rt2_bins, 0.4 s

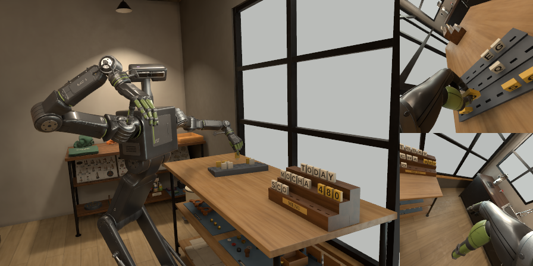R 302 -386 467, 0 0 -100, 100 0 0, 96, tips 15 -12 123, 21 106 124, 4 106 125, -13 107 122, -28 104 102. L 211 708 107, 21 14 -97, -73 68 -6, 0, tips 15 -35 124, 16 -57 125, 7 -44 67, -10 -40 59, -21 -40 54. Base. Camera 956 -1159 566, -48 86 -15, 88 48 -6

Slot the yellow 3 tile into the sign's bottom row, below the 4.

0 128 128 128 128 128 128 0 128 128 128 128 128 128 128 128 128 128 128 128 128 128 128 171 89 151 128 129 187 255 128 128 128 128 128 128 128 128 126 128 127 127 128 127 127 128 128 128
